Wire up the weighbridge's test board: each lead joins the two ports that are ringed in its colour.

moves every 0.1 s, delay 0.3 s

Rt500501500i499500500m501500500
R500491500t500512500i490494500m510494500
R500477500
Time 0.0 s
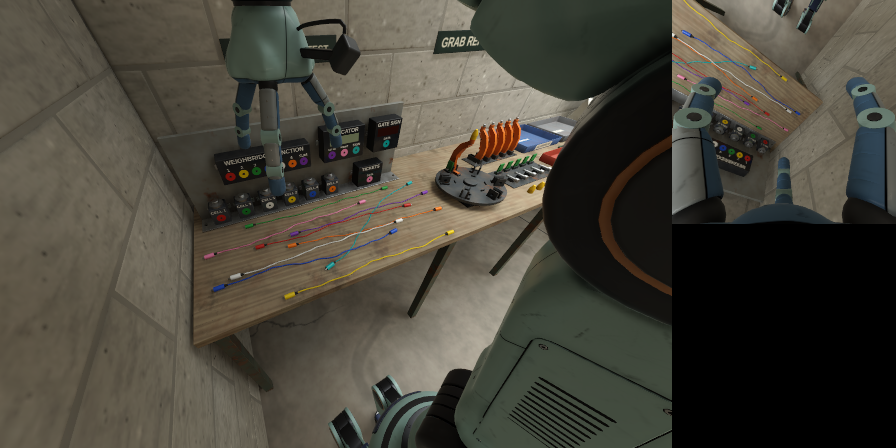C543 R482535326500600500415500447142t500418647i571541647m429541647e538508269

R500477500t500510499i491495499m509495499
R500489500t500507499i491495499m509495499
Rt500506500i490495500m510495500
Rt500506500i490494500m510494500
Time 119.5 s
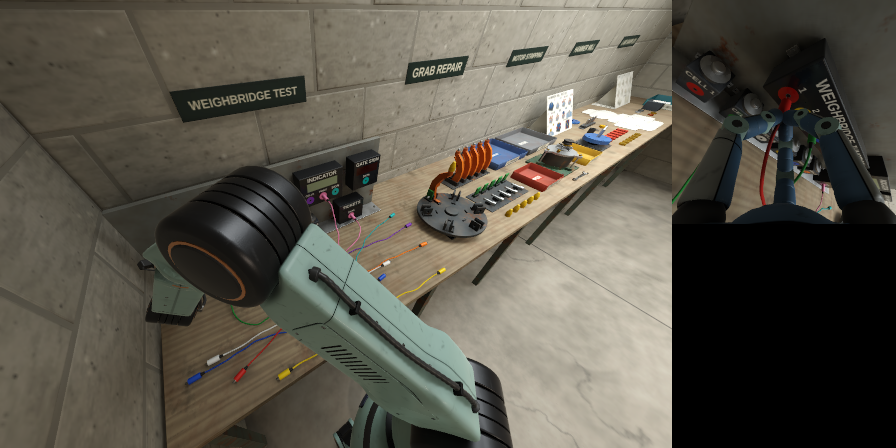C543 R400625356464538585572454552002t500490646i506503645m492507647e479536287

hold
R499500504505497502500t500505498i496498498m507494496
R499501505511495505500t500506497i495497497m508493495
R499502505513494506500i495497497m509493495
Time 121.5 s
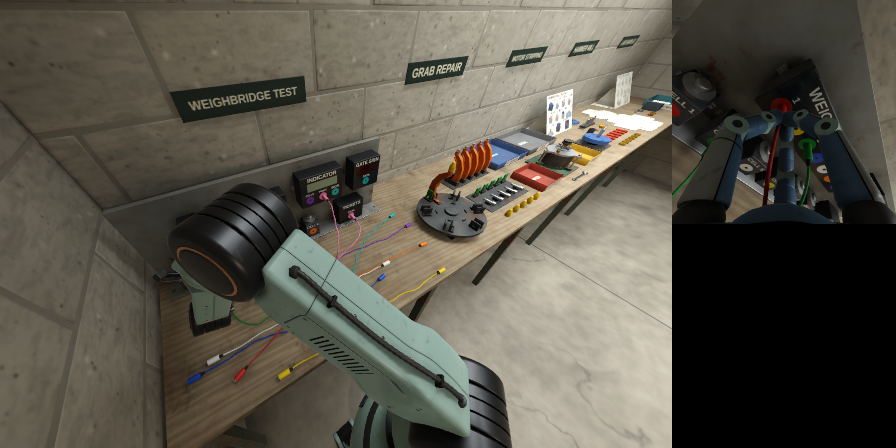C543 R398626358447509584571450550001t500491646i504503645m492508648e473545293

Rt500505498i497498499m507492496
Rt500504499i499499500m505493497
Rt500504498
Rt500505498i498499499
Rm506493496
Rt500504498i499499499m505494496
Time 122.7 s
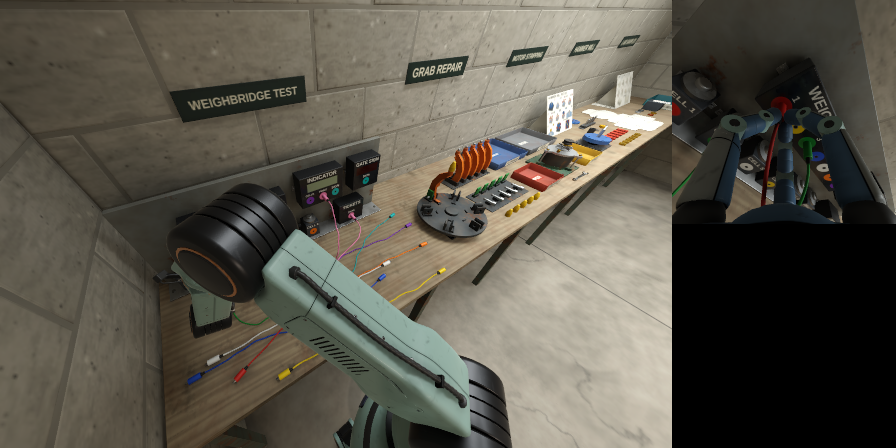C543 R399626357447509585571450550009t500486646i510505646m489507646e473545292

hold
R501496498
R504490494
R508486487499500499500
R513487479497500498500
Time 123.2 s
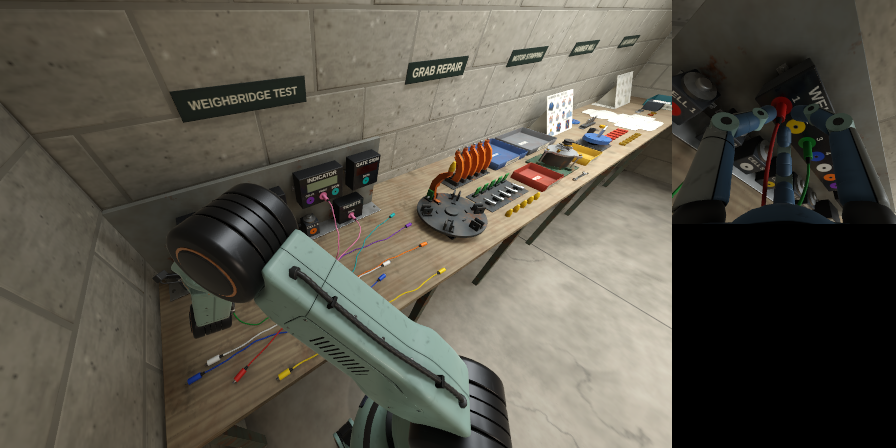C543 R399626357447509584571450550021t500481646i516509646m484509646e473545292

R518489469495500497500
R523491461493500496500
R524494459492497495500
R523496461492492494500
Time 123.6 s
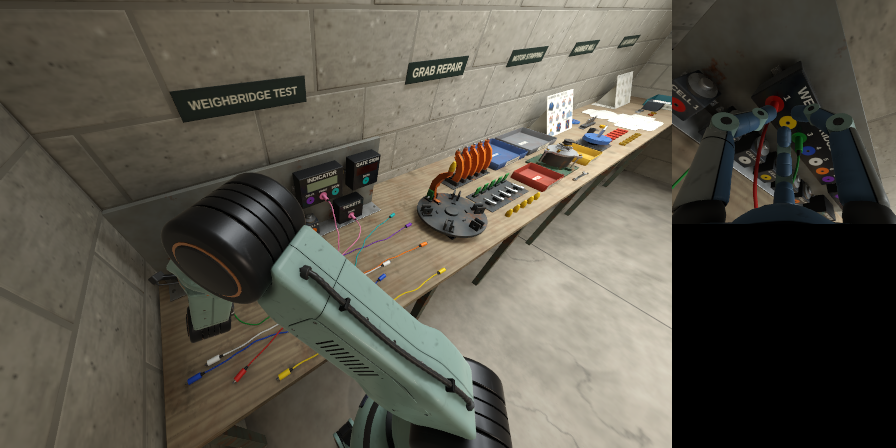C543 R402621352447511584570450551021t500481646i516509647m484509646e477538289

R518498469493487494500
R514501477494483495500
R511503482495481496500
R510504485496481496500
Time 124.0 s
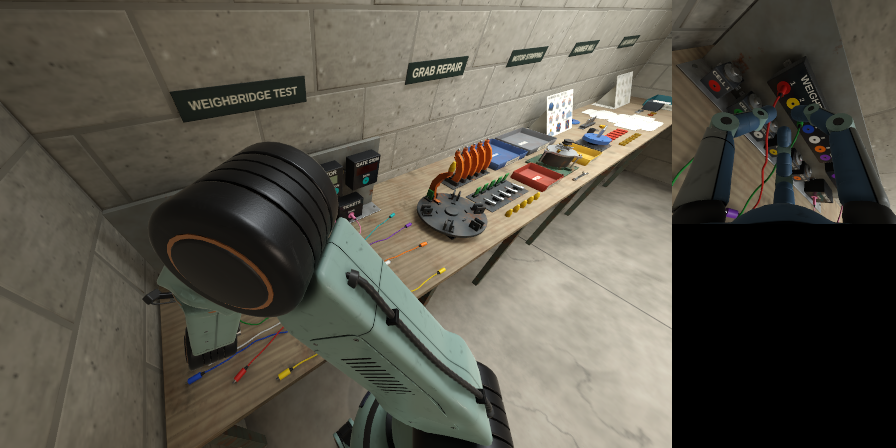C543 R413618334442525578562451562021t500481646i516509646m484509646e491524280

R509504488496482496500
R508505490497482496500
R508506492498481496500
R507507494498480496500
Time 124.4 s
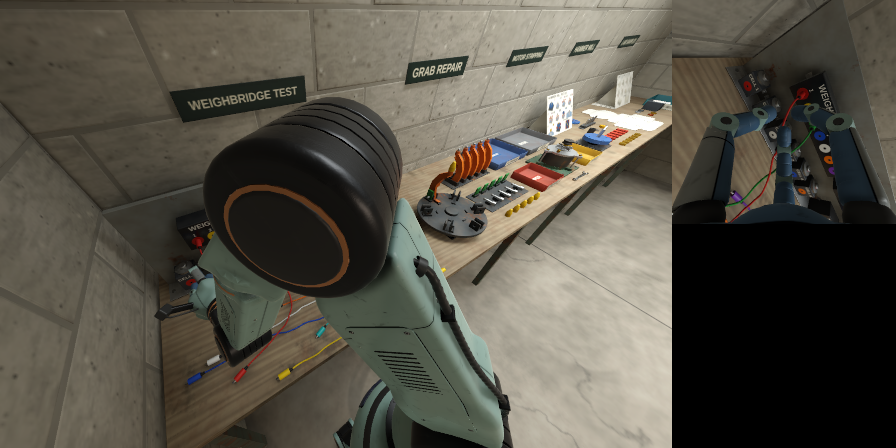C543 R417620326427533560542453577021t500481646i516509646m484509646e498520281

R506507495499480496500
R505508497499481497500
R505508498499481497500
R505509499500480497500
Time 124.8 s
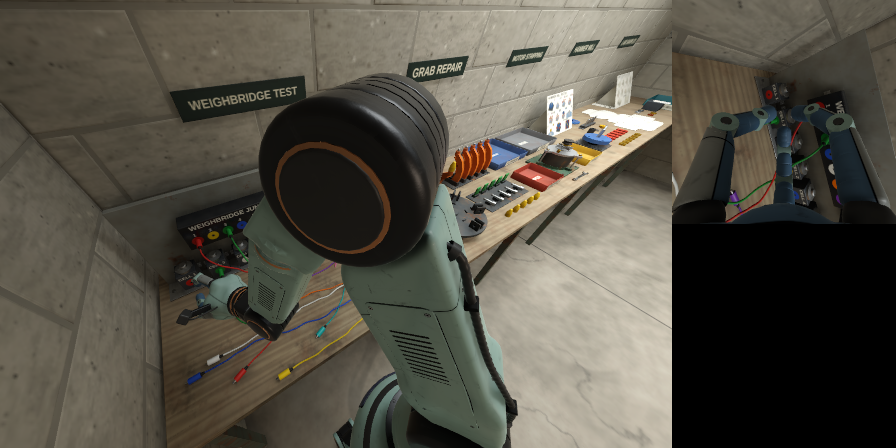C543 R420622321416540537517454587021t500481646i516509647m484509646e505518286

R505510498500480497500
R506512497500480497500
R507513496500481497500
R508515495500481497500
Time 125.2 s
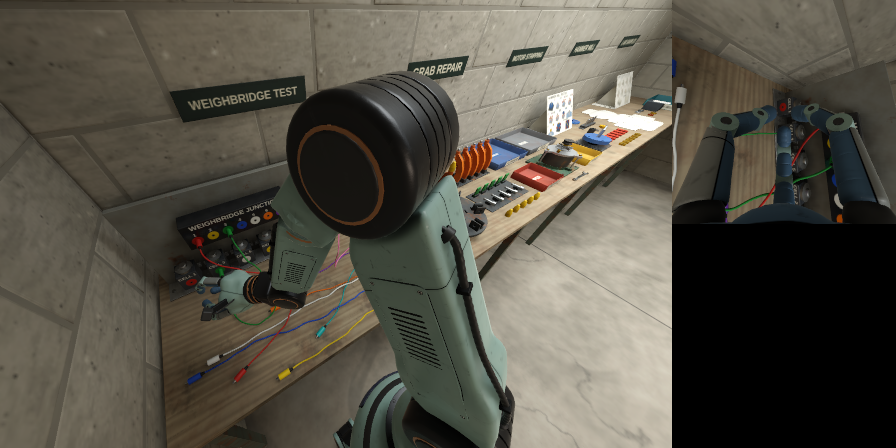C543 R422626319411544509486455588021t500481646i516509647m484509646e507520294

R509517494500480497500
R510521493501480497500
R511523491501481497500
R513526488501481497500
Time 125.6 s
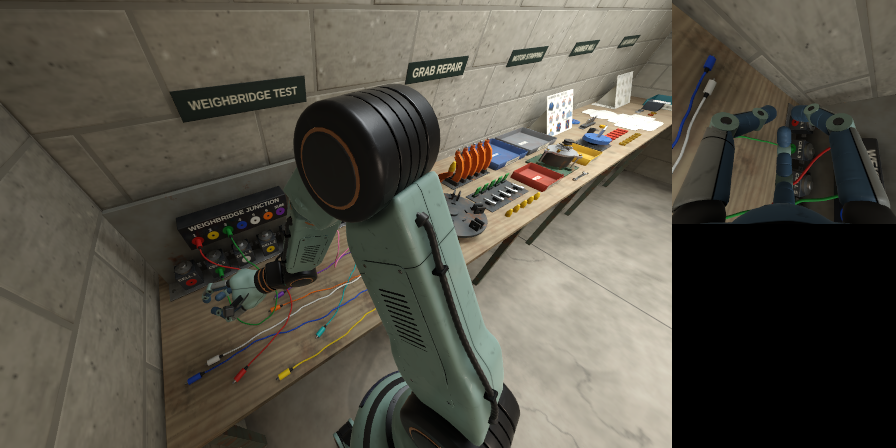C543 R425631317413547487463456582021t500481646i516509646m484509646e507523300

R515528487501481497500
R516530486501481498500
R516532486502481498500
R516532485502481497500
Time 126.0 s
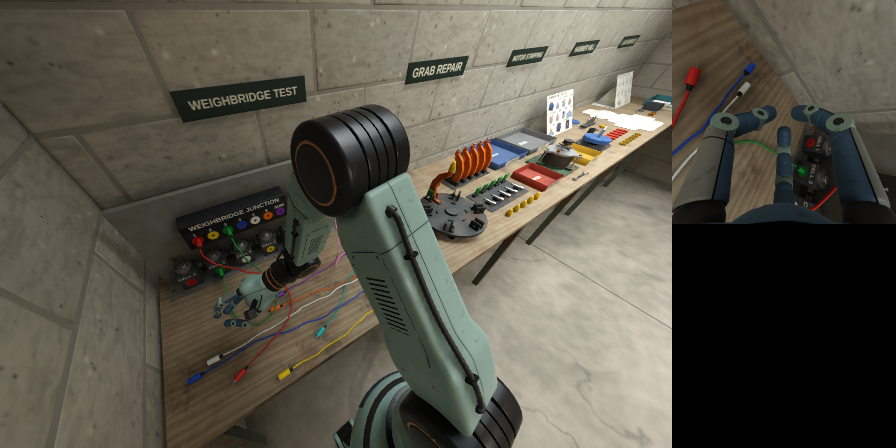C543 R431641312422551463440457567021t500481646i516509646m484509646e503530309

R515532484502482497500
R513529484502485498500
R511524485501488498500
R508520488501490499500
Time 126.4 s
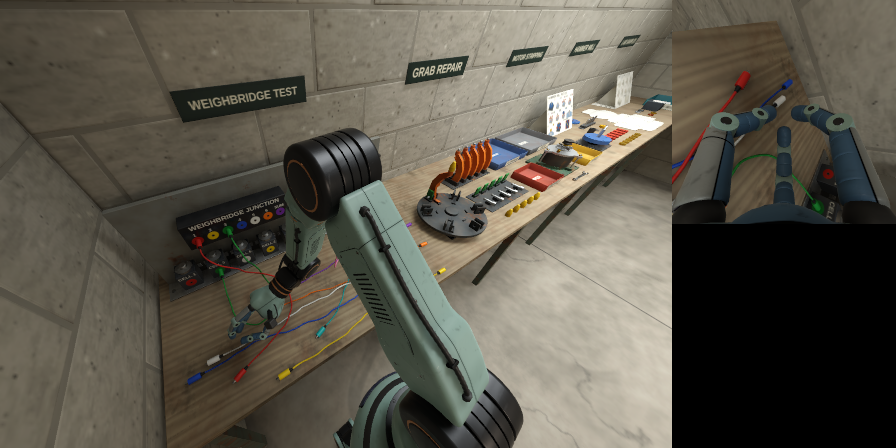C543 R439657305440555442420458544021t500481646i516509647m484509646e496542319

R505513492501494499500
R502506496
hold
hold
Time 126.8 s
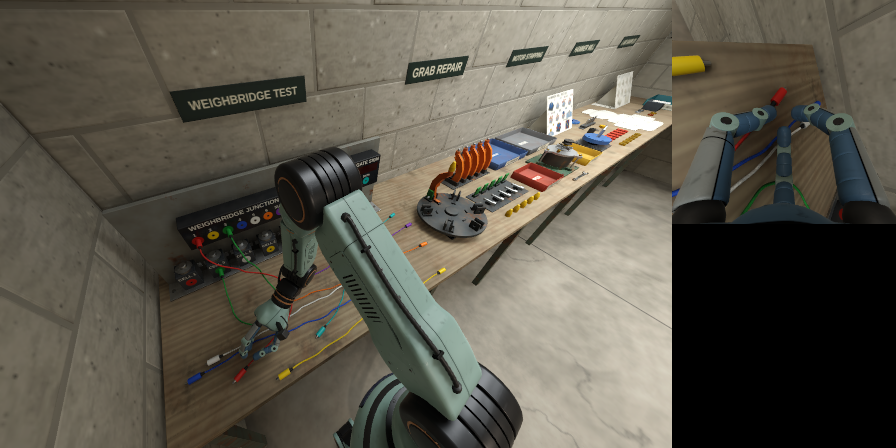C543 R444667299451557434414459529021t500481646i516509646m484509646e492548321

hold
R497501496
R493504492500499500500
R491506489
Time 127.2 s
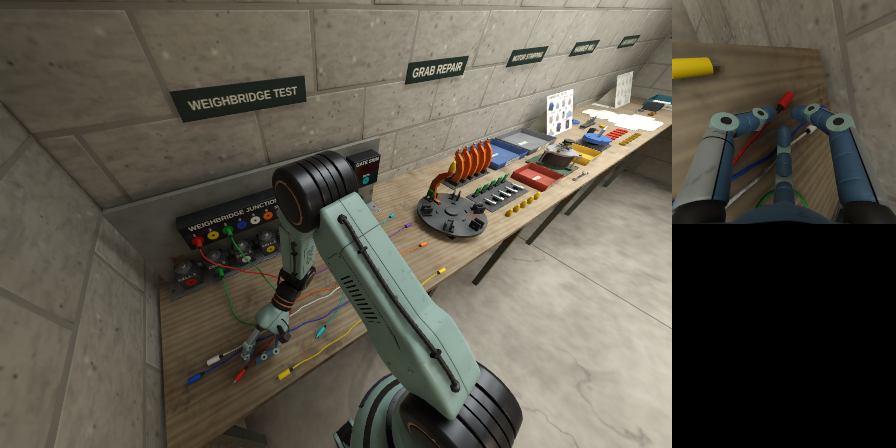C543 R444667298452557434413459528021t500481646i516509647m484509646e492548321

R491508489500499500500
R494510491500499500500
R496511495
R498510497
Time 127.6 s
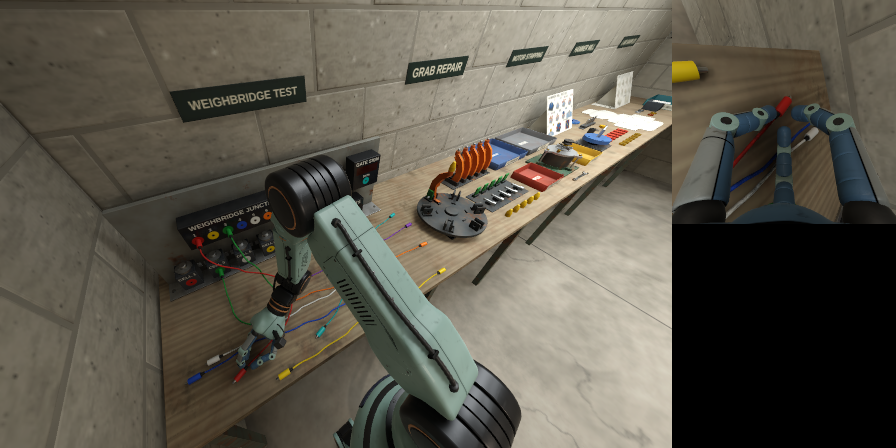C543 R441670294453557433413459527021t500481646i516509647m484509646e488550320

R499508498
R499506500
Rt500497502m498498501
R498504501501500500500t500495503
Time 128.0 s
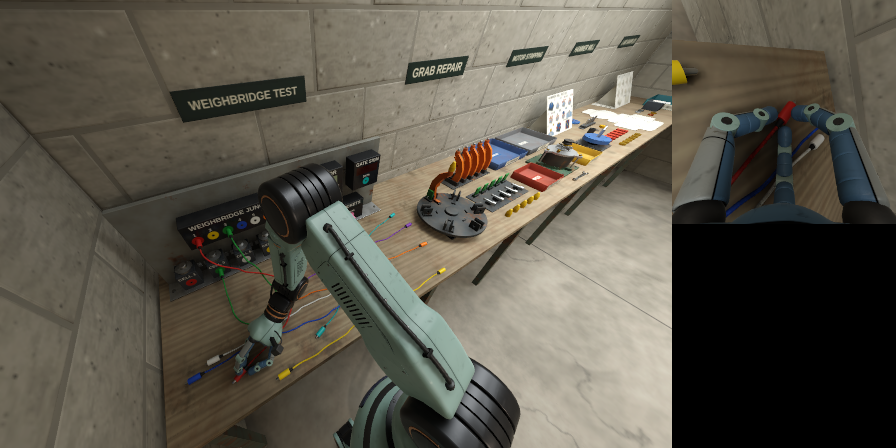C543 R440673292453557433413459526019t500484645i516509647m485511646e486553320

hold
R498504500t500499503i496498500m501496501
Rt500501502m502496501
Rt500501502i496497500
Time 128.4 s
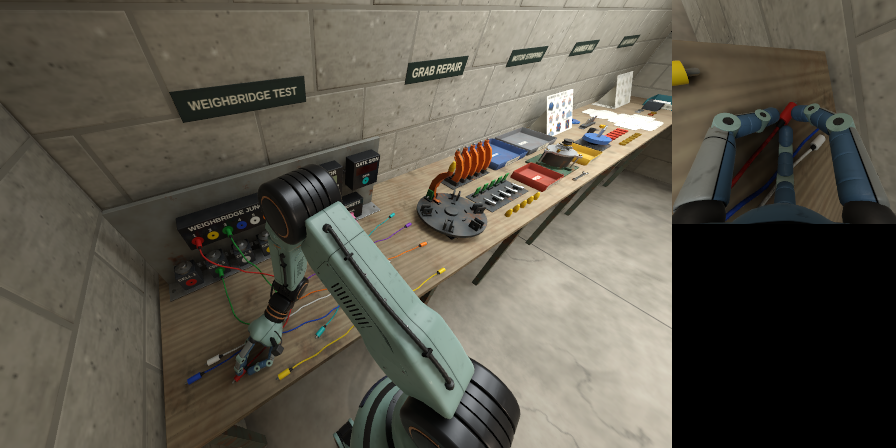C543 R440673292453557433412459526017t500485645i516509647m486511646e486553320

Rt500502501i496497500m503496500
Rt500502501i496497500m503496500
Rt500496501i495498500m498498500
Rt500499501i498499499m501496499
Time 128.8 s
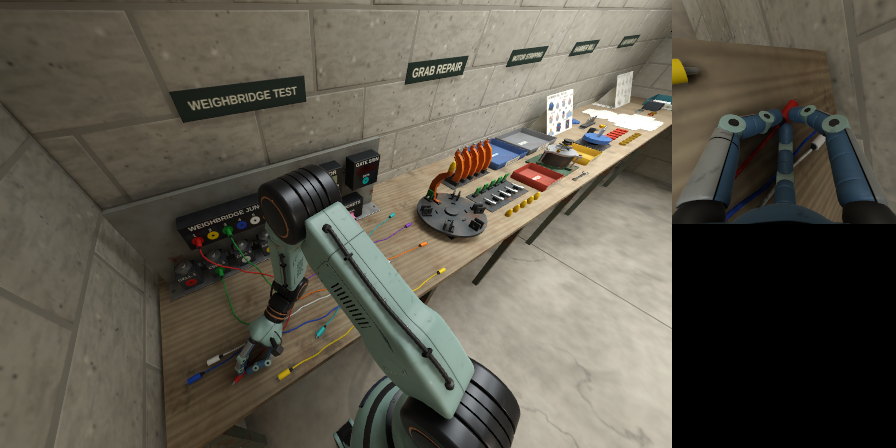C543 R440674292453557433412459526009t500490645i512507647m490509647e486553320

Rt500501500i495497497m504495497
R499503500499500500500t500502500
R500503501496500503500
R500502501493500505500m504495498
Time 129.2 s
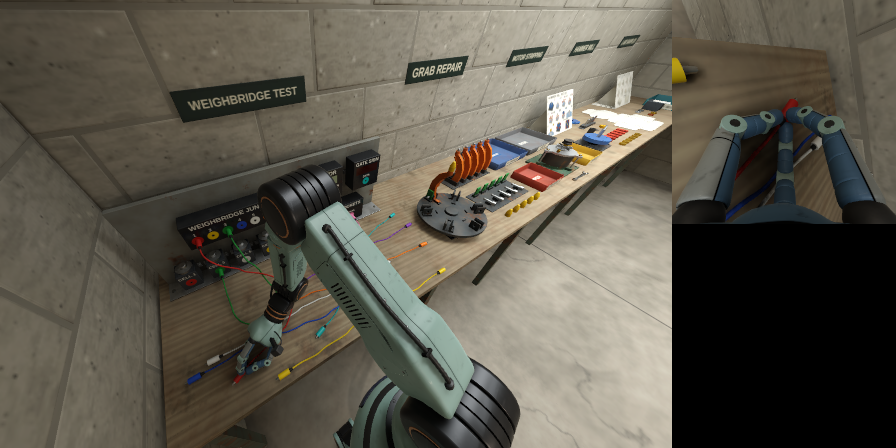C543 R439674292453557433413459526006t500491645i510505647m491508647e486553320

R500502501491500507500
R500501501491500506500
R500498501494500504500
R500495500
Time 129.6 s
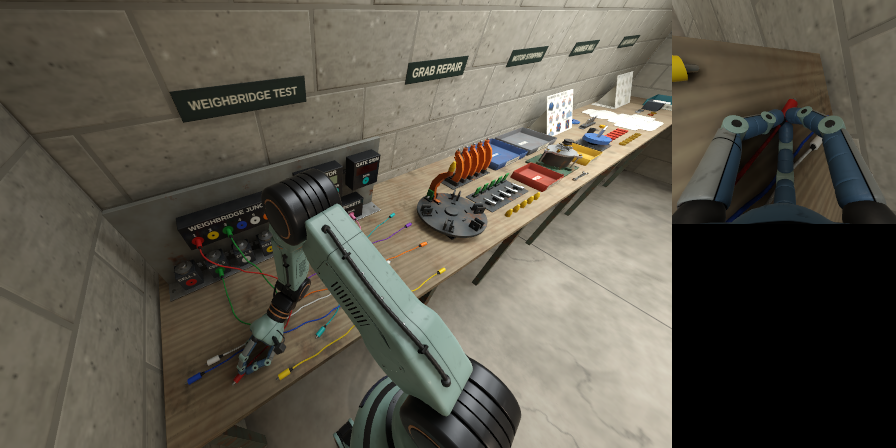C543 R440674292450548428415456530005t500491646i509505646m491508647e486559324

R500490499
R500485500
R500480500
R501478500
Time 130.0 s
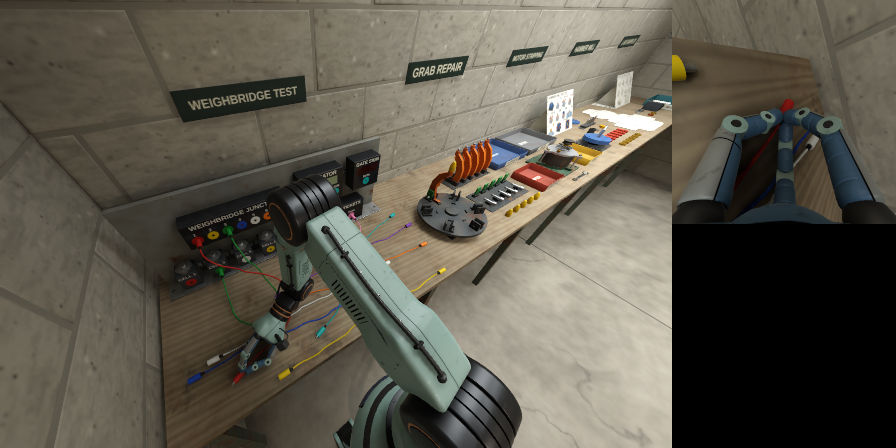C543 R440671293448542425417455532003t500490646i507503645m492507646e487560325

R501485500
R500494500
hold
hold
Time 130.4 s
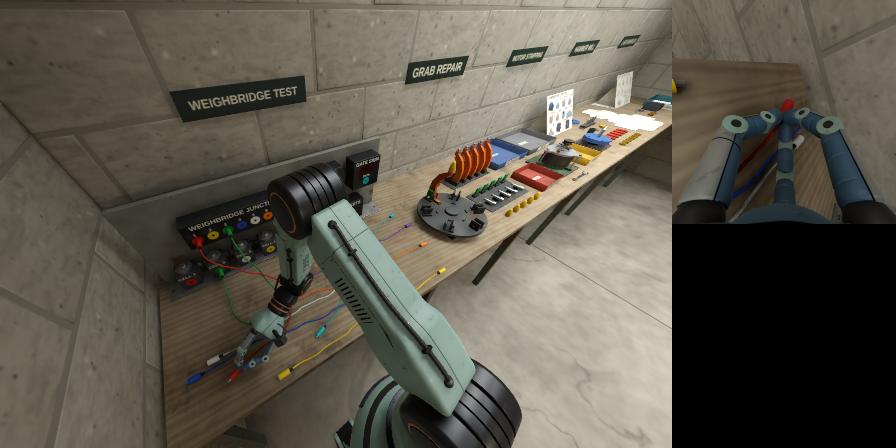C543 R440663293448542426417455532003t500490646i507503645m492507646e489553323

R501492499500504500500
R501482499500508500500
R502475498501511500500
R502471498501513500500
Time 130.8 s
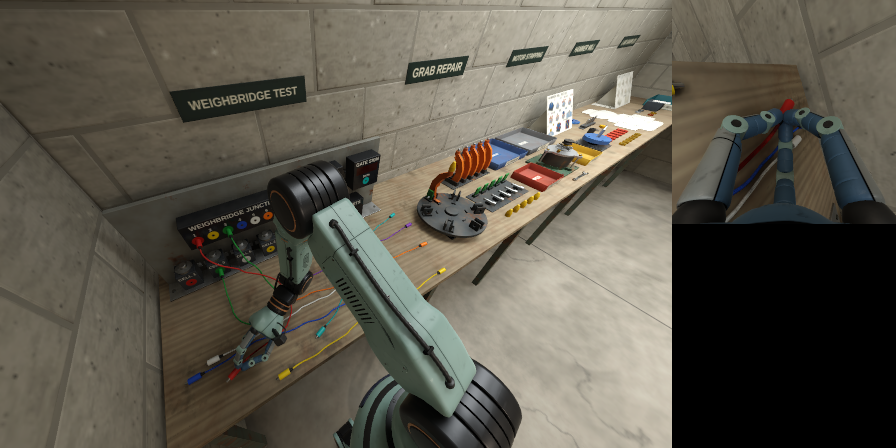C543 R440662292447542427417455534003t500490646i507503645m492507646e490551322

R501469500500515500500
R500469502500517500500
R497473505500518499500
R495477507500518499500
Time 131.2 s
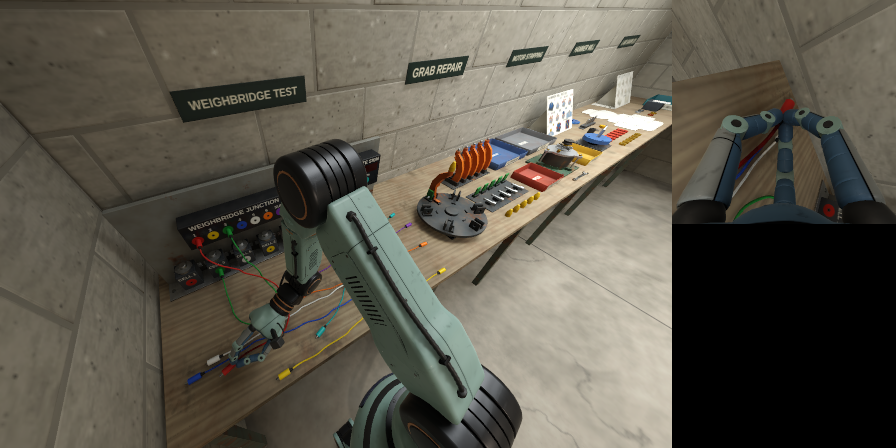C543 R440650293434543439425455549003t500490646i507503645m492507646e497539316

R492482510500518500500
R490486513500519500500
R488491515500519500500
R486496517500519500500
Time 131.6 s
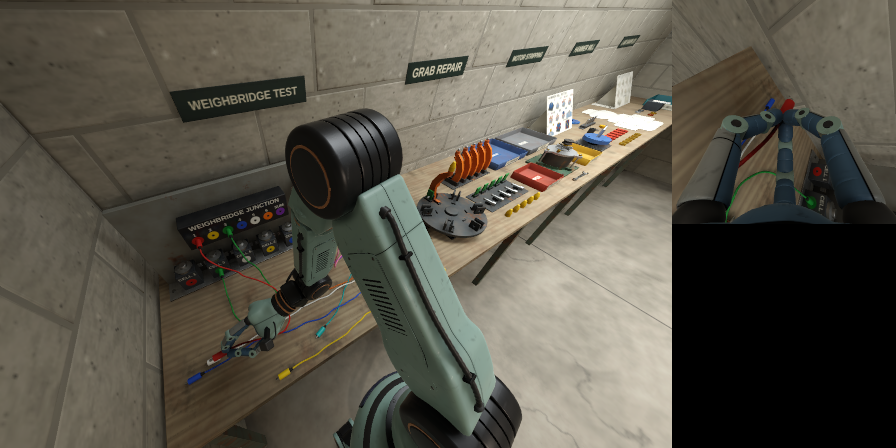C543 R438641295422544456438455565003t500490646i507503645m492507646e502530309

R484500520500518500500t500504498i497499498m504495497
R483503522500519500500m505495497
R482504522500519500500t500505498i496498498m506495496
R481504522500519500500
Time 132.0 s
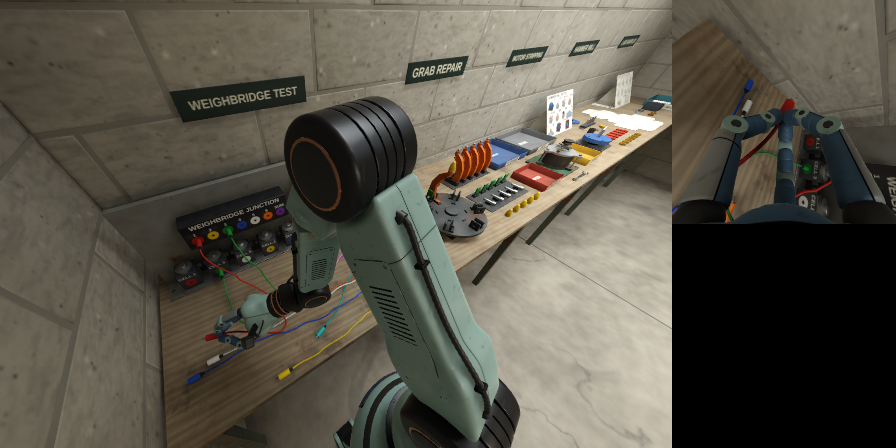C543 R432638303413545479458455579003t500490646i507503645m492507646e503525303

R481504522500519500500
R482505522500519500500
R481506521500520500500
R480506519500519500500
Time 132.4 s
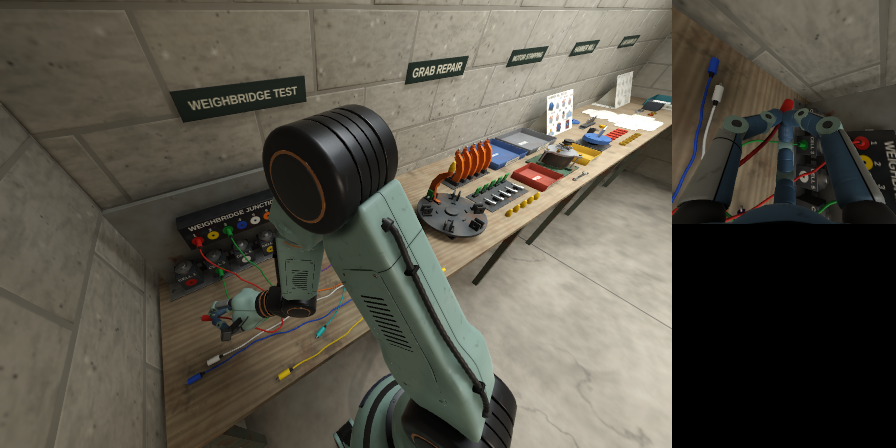C543 R423640315411545507484456588002t500490646i506503644m492507646e498527300

R479508517500519500500
R478509515500519500500
R477512511500519500500
R476514507501519500500
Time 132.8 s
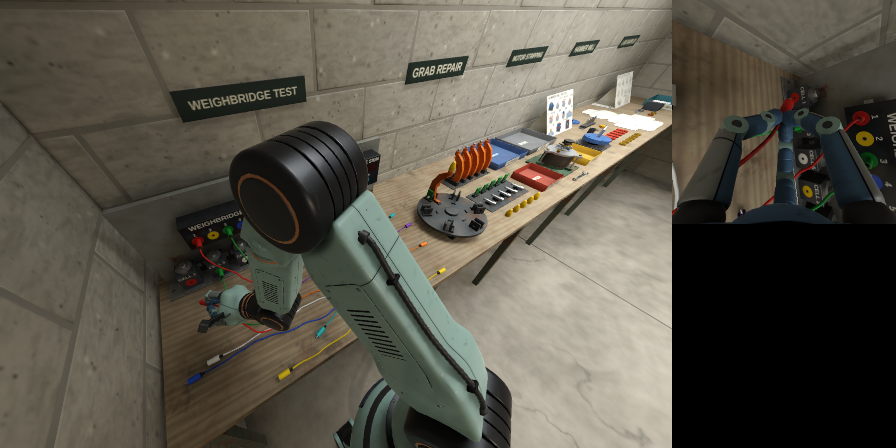C543 R416642323415545528506456590002t500490646i506503644m492507646e492529297

R475516503501519500500
R474518500500519500500
R473521497500519501500
R473523496501518501500
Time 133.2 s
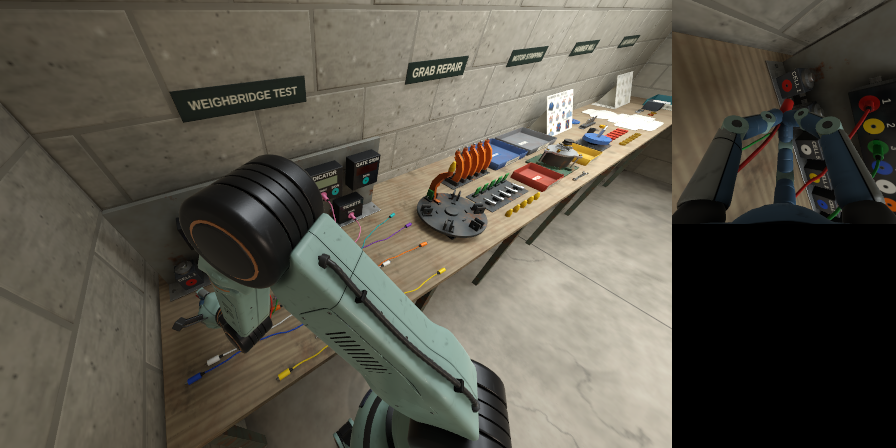C543 R405648329428545553534456583002t500490646i506503644m492507646e478538290

R473524501501516500500
R474523508500514500500
R478520514500511500500
R483516516500507500500
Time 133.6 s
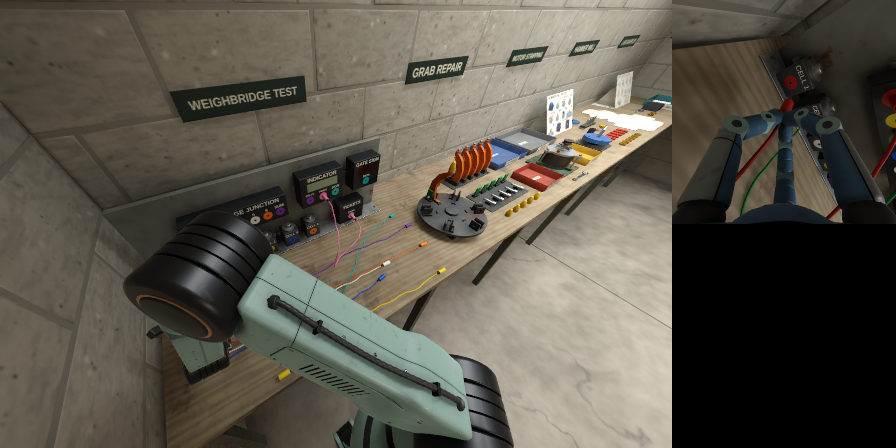C543 R394658329445544571555455571002t500490646i506503644m492507646e465551282

R488511515500504500500
R491507512500502500500t500504498i498499499m504495497
R495503507m504495498
Rt500503499i499500500m503496498
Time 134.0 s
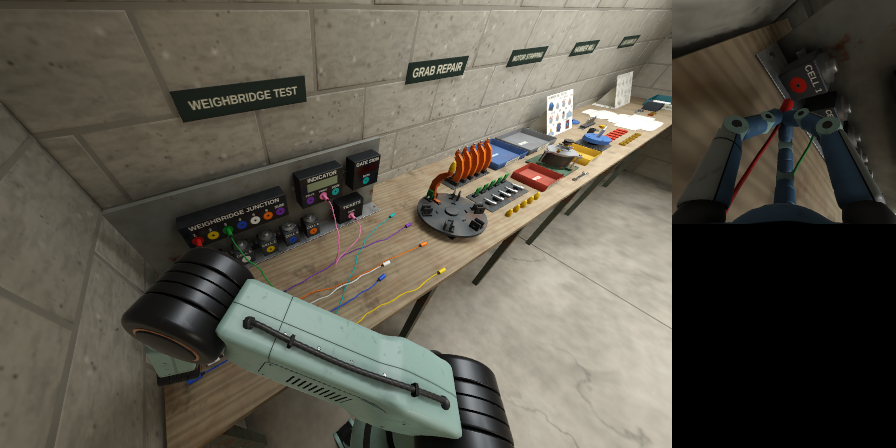C543 R387665335454545577563455564002t500490646i506503644m492507646e460560282

R500500500
hold
R500500500
R498500504501501501500
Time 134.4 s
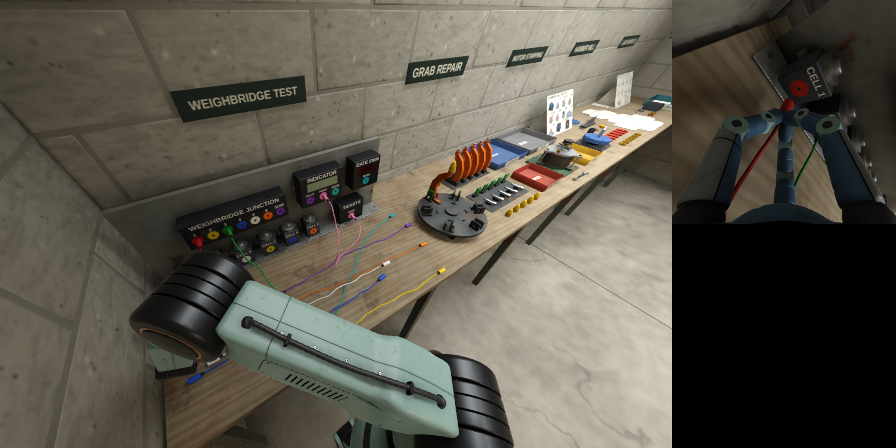C543 R385666337455545577563455563002t500490647i506503645m492507646e459564283

R497500509
R495501512502501501500
R494501513
R494500511
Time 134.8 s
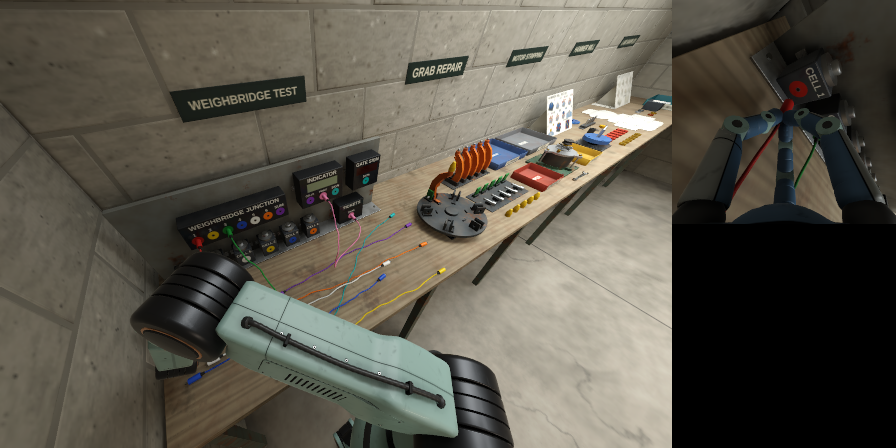C543 R385666339455543578564455562002t500490647i506503645m492507646e458565284

R495499510
R495500509
R496500507
hold
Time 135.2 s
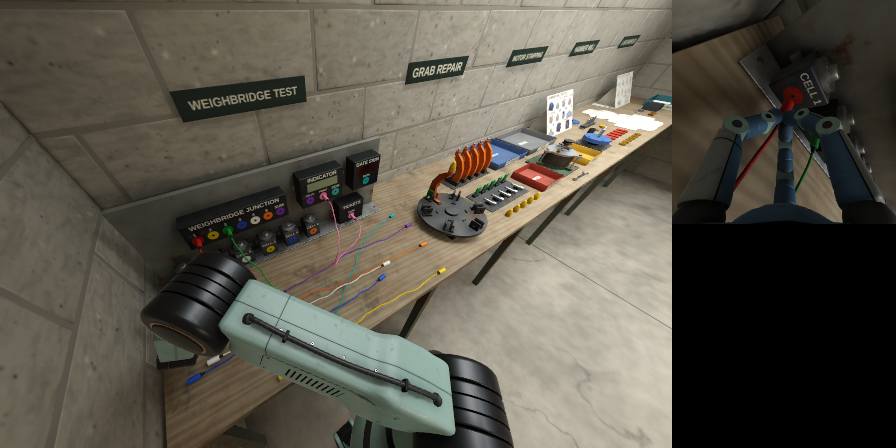C543 R382666344455542579565455561002t500490647i506503645m492507646e458567286

R499499502501500501500
hold
hold
R498502503507499503500t500505497i496498498m506495496
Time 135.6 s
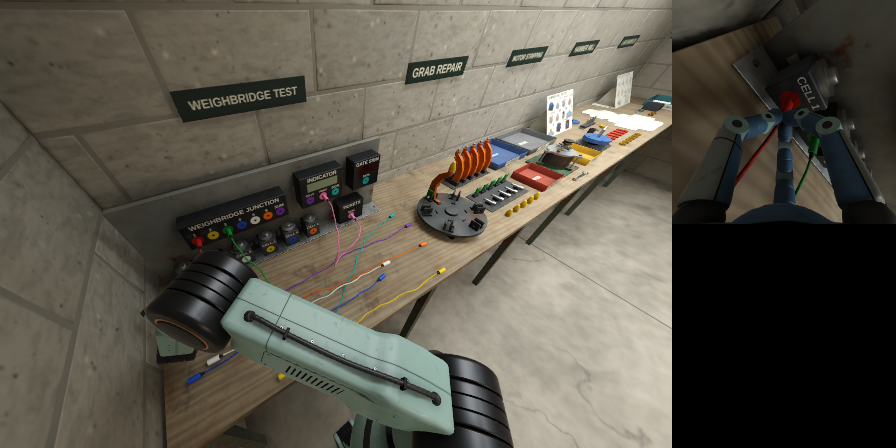C543 R381666346455542579565455561002t500490647i506503645m491506646e458568287

R498503504513498507500t500506497m507495496
R497503504516497509500
R496501505515497510500
R494500508510498507500
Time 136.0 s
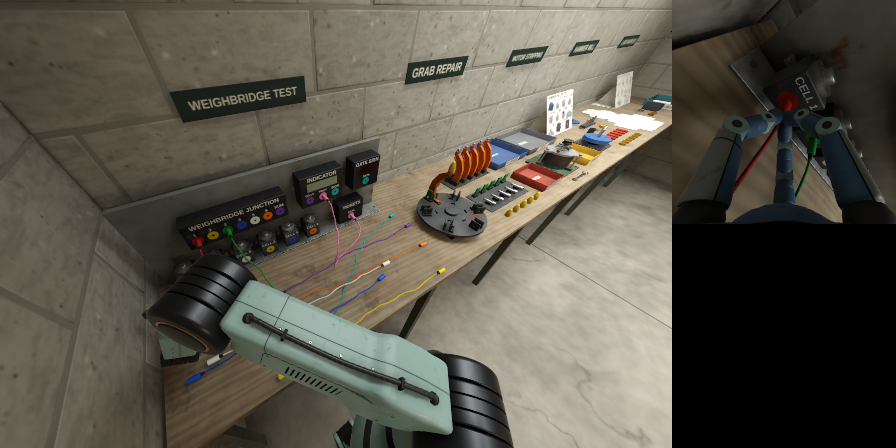C543 R381667346452532582566452557002t500490646i505503645m491506646e456572287

R492500511
R491499512
R490499514
R490499514
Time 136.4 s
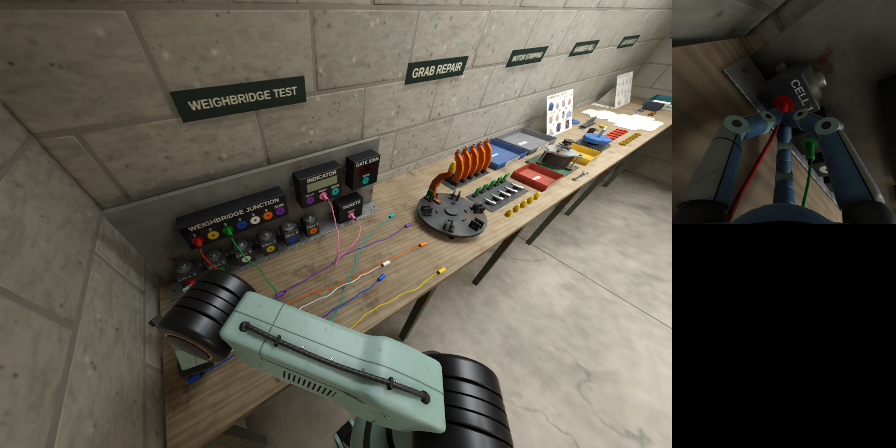C543 R380667347448517584569451553002t500490646i505503644m490506646e454580288

R491499513
R493499510
R496499506
R497499503
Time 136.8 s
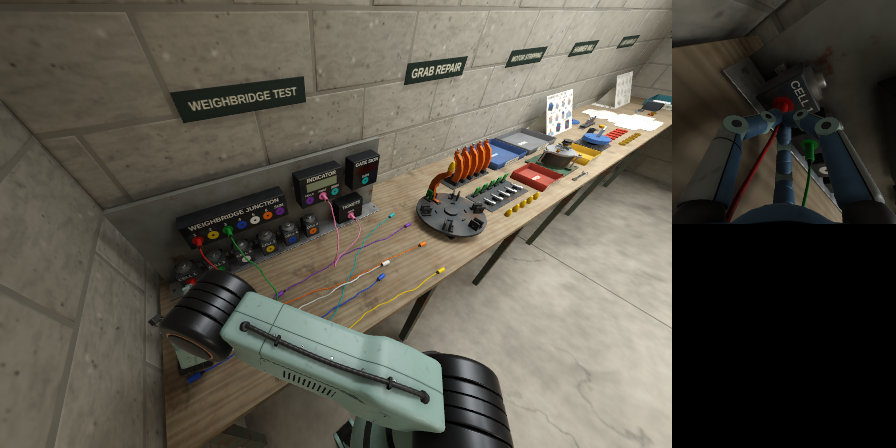C542 R380667348448517584569450553002t500490646i504503644m489506644e454580289

R499500501
R500500500
R500500499
R500500499
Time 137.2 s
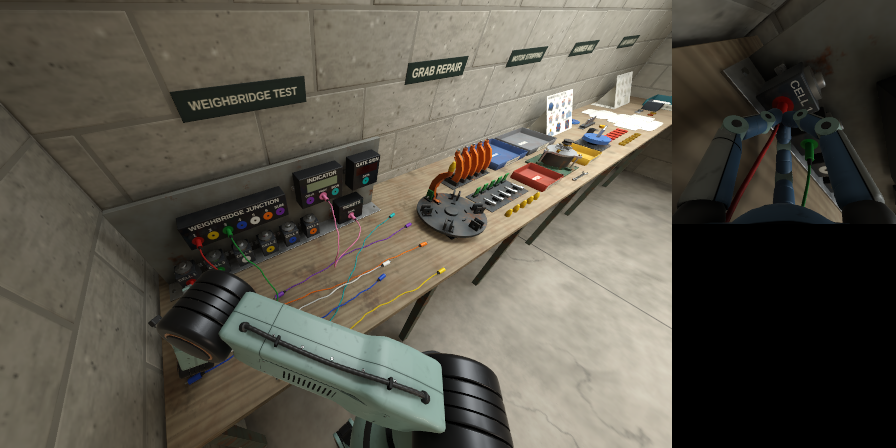C543 R381667347448517584569451553002t500490647i504503644m490505646e454580288

hold
Rt500505498i498499499m507496497
Rt500503499i500499500m505497498
hold
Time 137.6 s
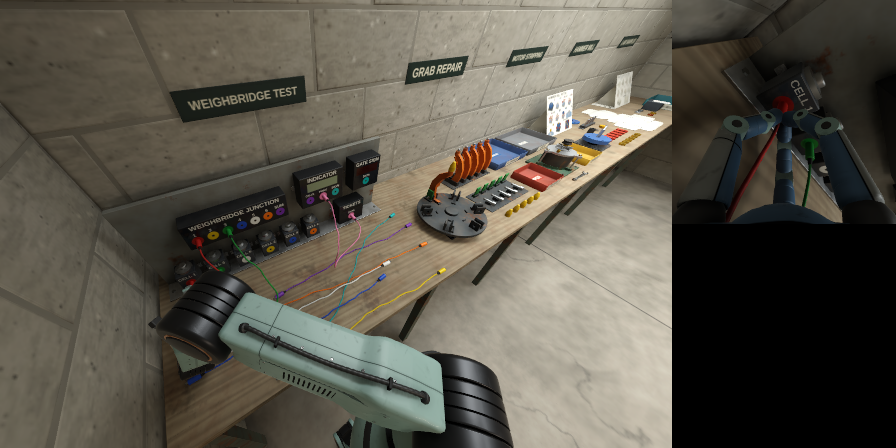C543 R381667346448516584569451553001t500490646i504503644m491506646e454580287

hold
Ri500501500m504497498
Rt500498499i504503501m500499499
Rt500493500i509505502m495502500
Rt500492500i510505501m494503500
Rm493503500
Rm496502500
hold
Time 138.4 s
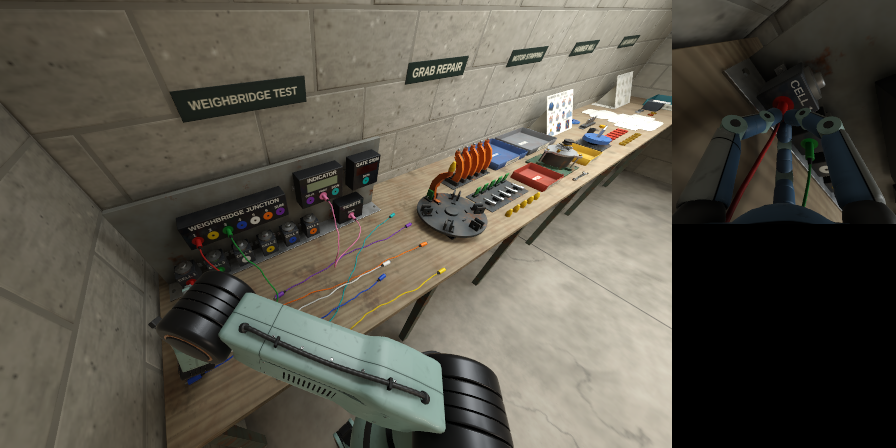C543 R381667346448516584569451553007t500488646i508505646m490507647e454580287

hold
R502496498
R504490494
R508487487499500499500
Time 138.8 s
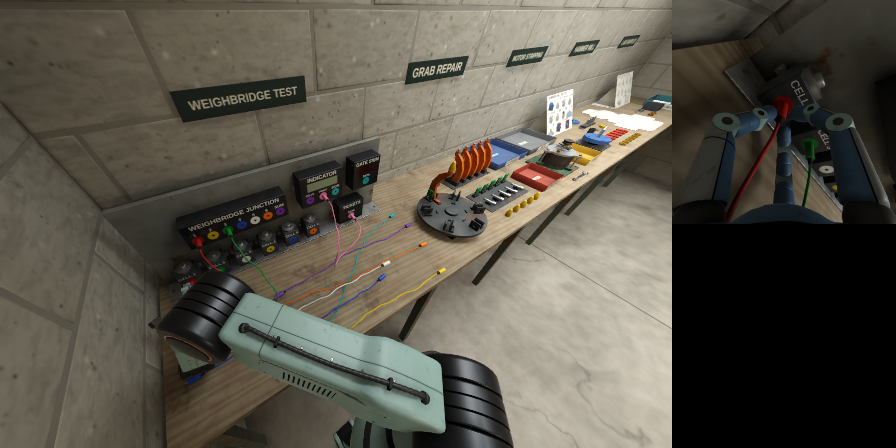C543 R381667346448516584569451553021t500482647i516509646m484509647e454580287

R512488479498500499500
R518491470497500498500
R523494462496501497500
R527495457495501497500
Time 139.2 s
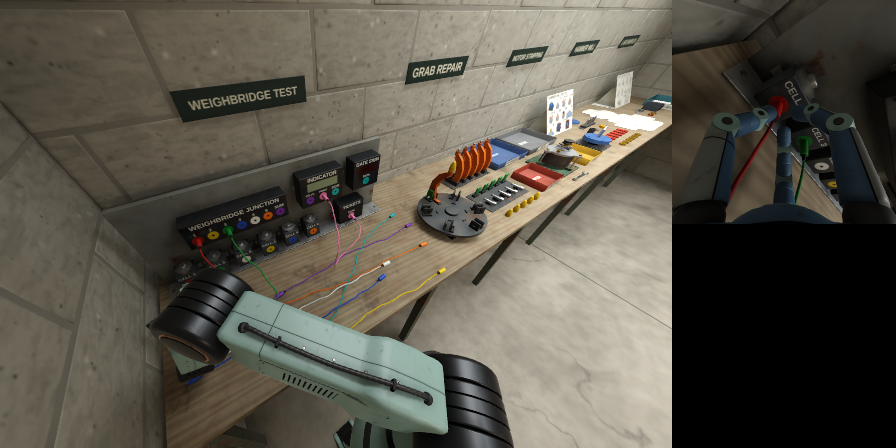C543 R383663343448516584569451553021t500482647i516509646m484509647e455575286

R528495455494500497500
R528489461494497496500
R529479474494493495500
R528472490494488496500
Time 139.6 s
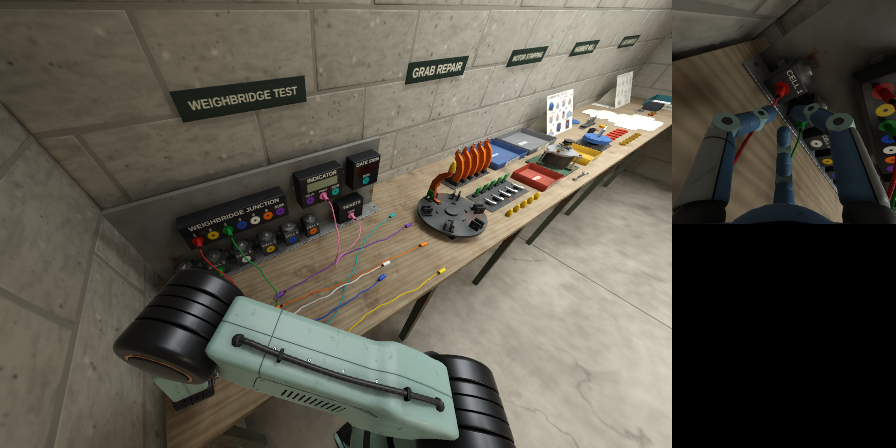C543 R394660325448524582567452556021t500482647i516509646m484509647e458562274

R526470503495484496500
R524472509496483496500
R523474510496482496500
R522478510497482496500
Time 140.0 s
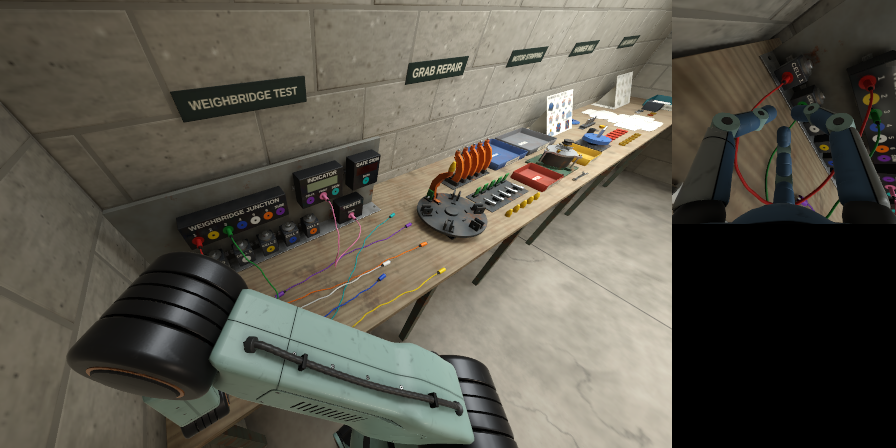C543 R405651316439534572555453569021t500482647i516509646m484509647e469543276

R523482510498481496500
R523487510498481496500
R522491509498482496500
R522494510498481496500
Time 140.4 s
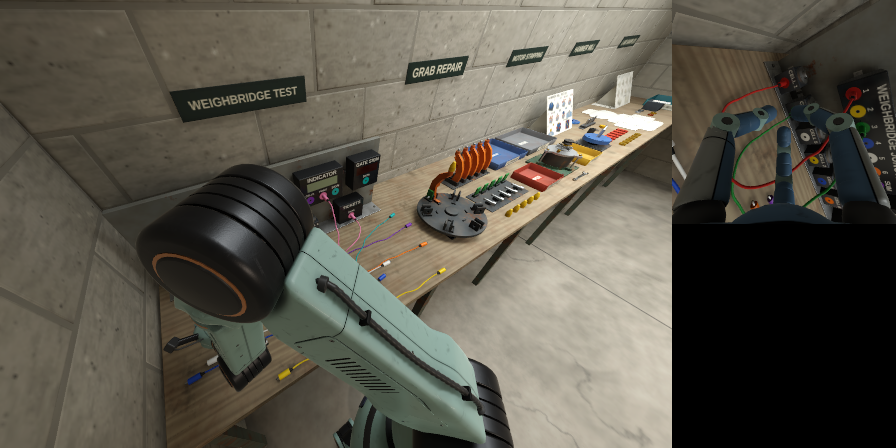C543 R415641319425542551532454583021t500482647i516509646m484509647e486529286

R523497510499481496500
R523501511499481496500
R525505512499481496500
R527509514500481497500
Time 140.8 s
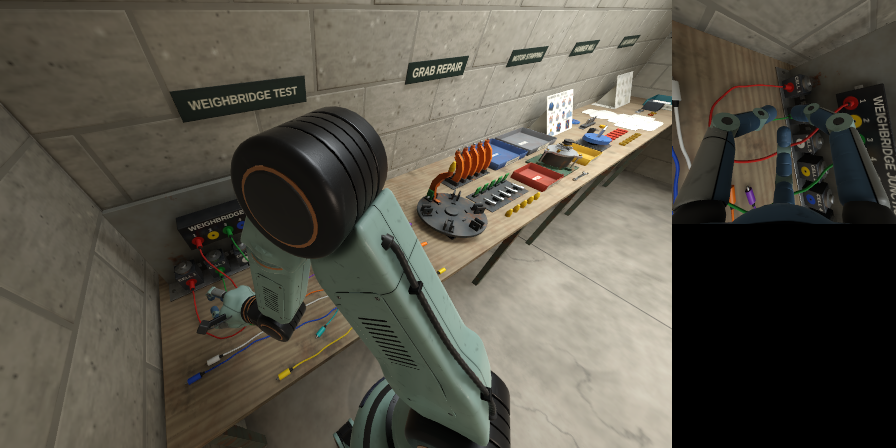C543 R423637322417547531508456589021t500482647i516509646m484509647e497524293

R529514515500481497500
R532520516500481496500
R535525518500481497500
R537530519500481497500
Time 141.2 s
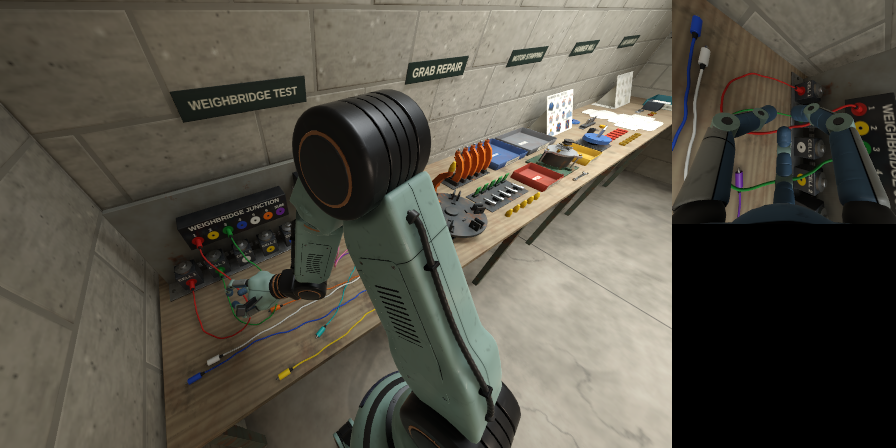C543 R436640327414551504478457588021t500482647i516509646m484509647e508525307

R536534519500483497500
R531535516501486498500
R525533512501489498500
R518528508501492498500
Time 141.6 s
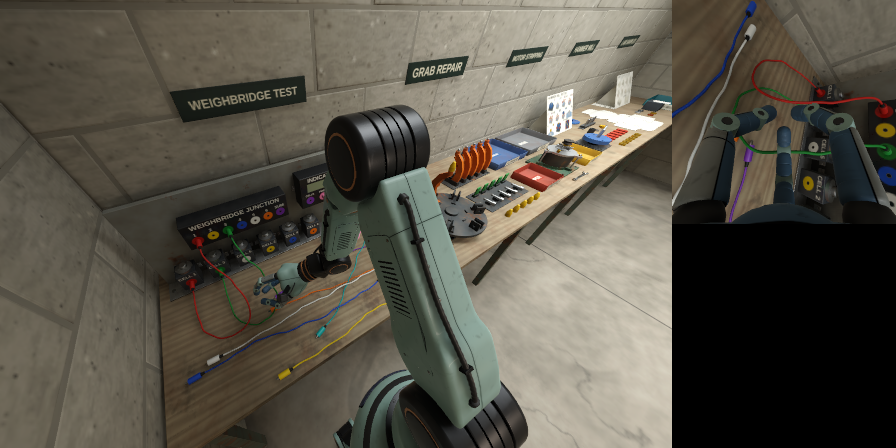C543 R449649333418554484456458580021t500482647i516509646m484509647e513532319

R512522506501494498500
R507514503
R503506501500499499500
hold
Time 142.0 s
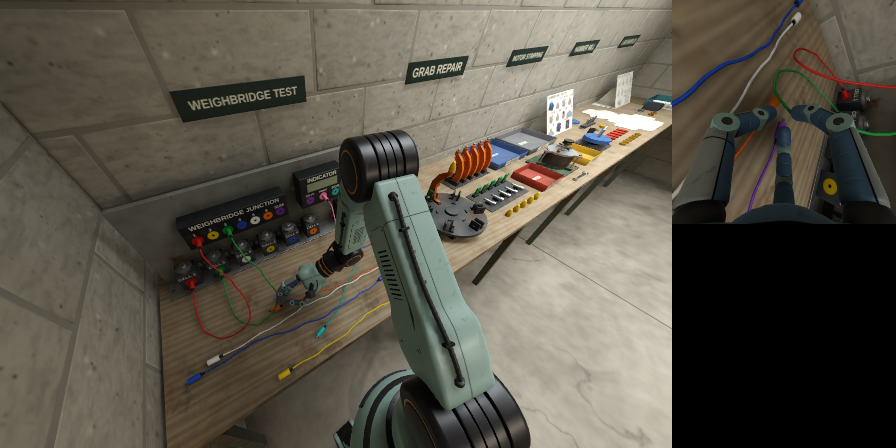C543 R461663339423556470442459571021t500482647i516509646m484509647e516545332

R500500500500500500500
hold
R497501499
R492502497500501500500
